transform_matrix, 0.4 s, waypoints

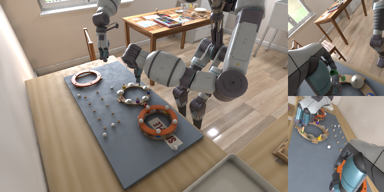R 615 -309 882, 2 1 -100, 57 82 2, 13, tips 24 34 133, 26 82 135, 9 54 93. L 529 -55 835, -1 -3 -100, 56 83 -2, 6, tips 25 -39 133, 27 -75 135, 9 -56 79. Base. Camera 989 676 1428, -43 -63 -64, -82 57 -1
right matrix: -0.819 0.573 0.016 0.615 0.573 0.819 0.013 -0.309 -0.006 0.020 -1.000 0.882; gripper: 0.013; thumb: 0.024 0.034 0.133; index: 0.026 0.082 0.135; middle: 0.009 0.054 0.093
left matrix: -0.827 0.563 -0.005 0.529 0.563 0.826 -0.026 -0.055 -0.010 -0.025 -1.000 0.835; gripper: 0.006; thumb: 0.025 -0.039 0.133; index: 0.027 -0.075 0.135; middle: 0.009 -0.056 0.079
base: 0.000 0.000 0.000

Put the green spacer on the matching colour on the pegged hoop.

right matrix: -0.819 0.573 0.016 0.616 0.573 0.819 0.012 -0.309 -0.006 0.019 -1.000 0.882; gripper: 0.014; thumb: 0.025 0.034 0.133
left matrix: -0.818 0.575 -0.018 0.526 0.576 0.817 -0.026 -0.056 0.000 -0.032 -0.999 0.830; gripper: 0.000; thumb: 0.026 -0.042 0.132; index: 0.027 -0.072 0.134; middle: 0.009 -0.055 0.081
